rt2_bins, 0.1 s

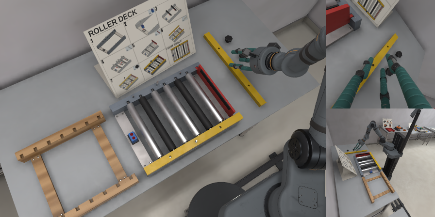R 602 -251 918, 65 2 -76, 76 1 65, 46. Base. Camera 249 351 1783, 32 -23 -92, -49 -87 5

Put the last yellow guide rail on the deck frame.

0 128 128 124 128 128 128 162 128 128 128
